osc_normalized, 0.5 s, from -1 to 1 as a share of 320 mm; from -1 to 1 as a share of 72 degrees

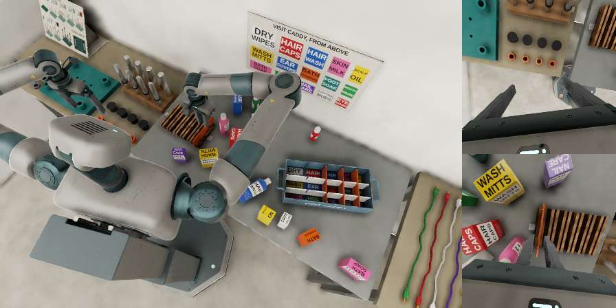R 494 -58 906, 0 0 -100, 32 95 0, 26. L 401 431 1004, 0 0 -100, 0 -100 0, 128. Base. Camera -82 -362 1890, 41 13 -90, 24 -97 -3

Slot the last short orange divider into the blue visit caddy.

[0.001, -0.003, -0.005, 0.000, 0.000, 0.003, 0.60, 0.000, 0.000, 0.000, 0.000, 0.000, 0.000, -1.00, 0.000, 0.000, 0.000]
